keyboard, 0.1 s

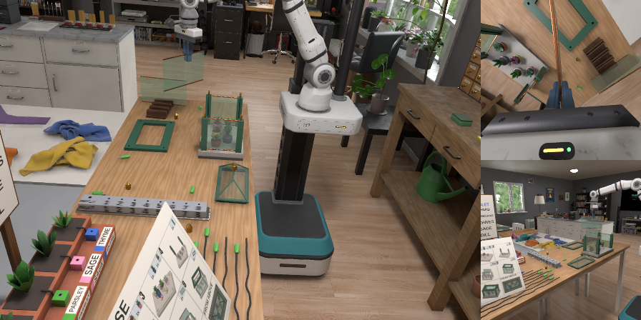R -176 432 1529, 0 100 1, -77 -1 64, 4. Base. Camera 733, 4 50 86, 100 -8 0

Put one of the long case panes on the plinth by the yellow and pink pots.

> d15 r8 s21 q7 x3
